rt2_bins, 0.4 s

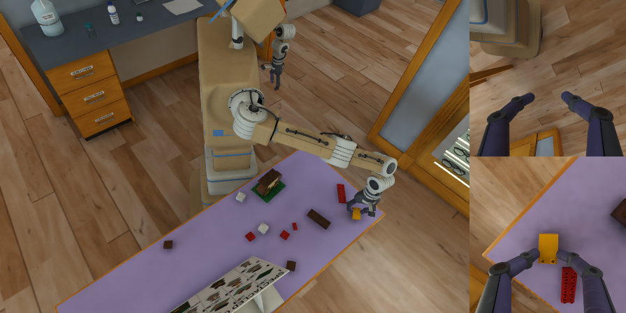R 491 -415 751, 0 0 -100, -96 27 0, 25, tips 0 -20 145, 0 21 146. L 280 343 807, 0 0 -100, -13 99 0, 43, tips 0 31 146, 0 -29 147. Base. Camera -102 -900 1861, 8 59 -80, 99 -12 2

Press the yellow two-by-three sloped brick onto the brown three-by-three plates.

0 106 169 146 127 127 75 235 128 128 128 128 128 128 128 128 128 128 128 128 166 128 128 128 128 128 128 128 128 128
